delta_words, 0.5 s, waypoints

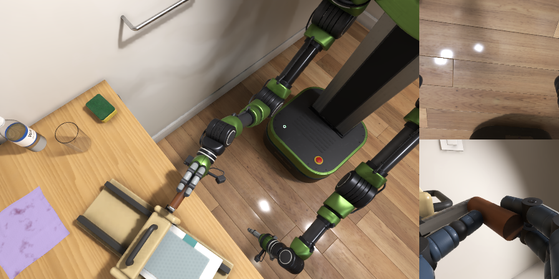R -73 677 106, -36 -55 -76, 38 -83 41, 16, tips 0 -14 142, 12 19 146, -12 19 146. L 231 1242 -27, -5 100 0, -67 -4 74, 126, tips 0 75 145, 12 -74 147, -12 -74 147. Camera 1648, 0 93 36, 100 0 0

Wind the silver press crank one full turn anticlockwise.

R right 36 down 45 near 26 tipaway 33 tipleft 51 close 15t500510497i500483494m500484494 L right 0
